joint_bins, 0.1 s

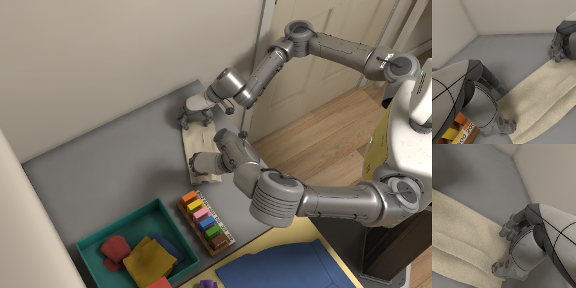R joints 64 38 -64 102 45 -71 59, 699 -40 19, -3 3 -100, 94 33 -2, 52, tips 13 18 134, 25 84 135, 6 87 135, -12 85 132. L joints 114 54 -121 111 -122 41 -65, 618 135 57, 5 -23 -97, -98 -18 0, 34, tips 13 -16 134, 16 -85 136, 6 -47 80, -11 -43 71. Torso joints 576. Base. Camera 452 919 1504, 9 -52 -85, -96 -26 6

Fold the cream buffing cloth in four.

129 128 128 128 130 126 127 141 127 126 128 128 130 128 128 130 128 128 129 128 128 128 128 128 128 128 128 83 128 128 128 128 128 128 128 128 128 128 128 128 128 128 128 128
